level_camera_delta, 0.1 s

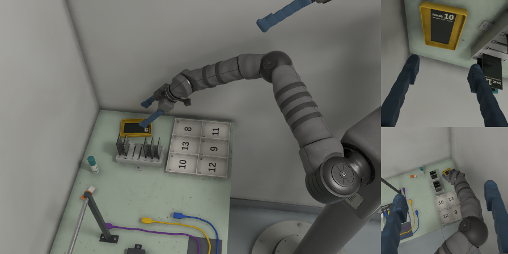R 190 525 758, -70 67 26, 33 -3 95, 124. L -184 1120 912, -66 75 5, 0 6 -100, 80. Camera 1246, 0 80 60, 100 0 0

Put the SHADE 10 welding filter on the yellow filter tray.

R500500500 L502479491500499499500
